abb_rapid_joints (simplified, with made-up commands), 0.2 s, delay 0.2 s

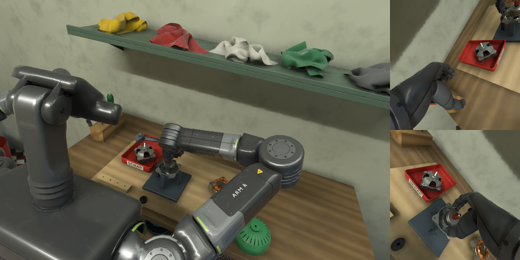R joints 122 32 -106 123 68 -65 79, 450 -35 124, 0 0 -100, 94 34 0, 58, tips 15 10 125, 23 84 126, 7 83 126, -10 40 66, -22 39 60. L joints 90 72 -64 105 93 -71 -2, 500 317 165, 0 0 -100, -82 57 0, 69, tips 15 -4 124, 21 -89 125, 4 -89 125, -13 -89 122, -27 -91 108. Torso joints 200. Base. Camera -126 -300 711, 79 24 -56, 36 -93 11
T_ROB_R: MoveAbsJ [121.9,31.8,-106.5,122.7,67.9,-65.2,79.1], v10, fine, tool0;
T_ROB_R: g_MoveTo 57.9;
T_ROB_R: Set_thumb [14.9,10.4,124.5];
T_ROB_R: Set_index [23.5,83.6,125.7];
T_ROB_R: Set_middle [6.8,82.8,125.6];
T_ROB_R: Set_ring [-10.0,40.0,66.4];
T_ROB_R: Set_little [-21.7,39.2,60.0];
T_ROB_L: MoveAbsJ [90.0,71.7,-64.2,105.0,93.5,-71.1,-1.7], v10, fine, tool0;
T_ROB_L: g_MoveTo 69.4;
T_ROB_L: Set_thumb [15.1,-4.4,124.0];
T_ROB_L: Set_index [21.0,-89.1,125.2];
T_ROB_L: Set_middle [4.0,-88.7,125.3];
T_ROB_L: Set_ring [-12.5,-89.1,121.9];
T_ROB_L: Set_little [-27.4,-91.4,108.3];
Set_torso [200.0];
Set_base [0.0,0.0,0.0];

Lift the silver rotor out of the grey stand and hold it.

T_ROB_R: MoveAbsJ [121.0,31.7,-106.9,123.0,66.6,-65.0,79.8], v20, fine, tool0;
T_ROB_R: g_MoveTo 54.1;
T_ROB_R: Set_thumb [14.9,13.4,124.5];
T_ROB_R: Set_index [23.5,81.6,125.7];
T_ROB_R: Set_middle [6.8,79.8,125.6];
T_ROB_R: Set_ring [-10.1,39.9,66.5];
T_ROB_R: Set_little [-21.4,39.2,60.2];
T_ROB_L: g_MoveTo 69.8;
T_ROB_L: Set_thumb [15.2,-4.6,124.0];
T_ROB_L: Set_index [21.1,-89.4,125.2];
T_ROB_L: Set_middle [4.0,-88.8,125.0];
T_ROB_L: Set_ring [-12.5,-89.3,121.9];
T_ROB_L: Set_little [-27.6,-91.9,108.1];
